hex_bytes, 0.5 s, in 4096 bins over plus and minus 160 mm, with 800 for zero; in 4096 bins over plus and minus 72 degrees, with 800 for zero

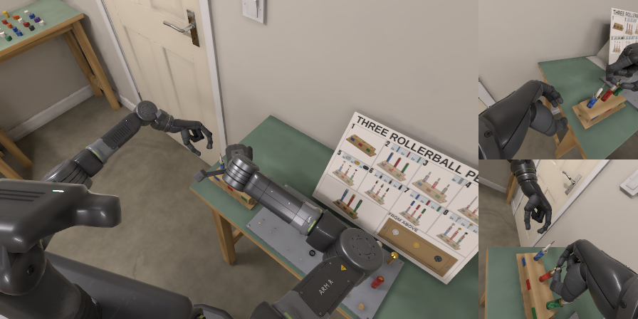R -50 774 562, 1 98 20, -11 -20 97, 5, tips 18 32 107, 18 60 108, 7 45 63, -10 43 56, -22 42 51. L -163 809 672, 43 74 -51, -76 -1 -65, 30, tips 15 -25 124, 23 -69 125, 6 -69 125, -10 -40 66, -21 -39 60. Base. Camera 868, -4 79 61, 100 5 0

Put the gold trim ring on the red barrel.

8047D58A3755808807FA87FA7EE80780081280D8007F382F8057FA8238037FD81D800800800800800800AF6800800800800800800800800800800800800800800800800800800
